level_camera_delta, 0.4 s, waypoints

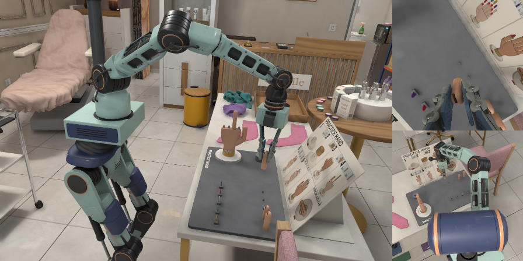R 275 510 914, 0 100 -1, 88 0 -48, 17. Base. Camera 693, 2 42 91, 100 -5 0

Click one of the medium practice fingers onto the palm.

R482456594500555501483 B500500500
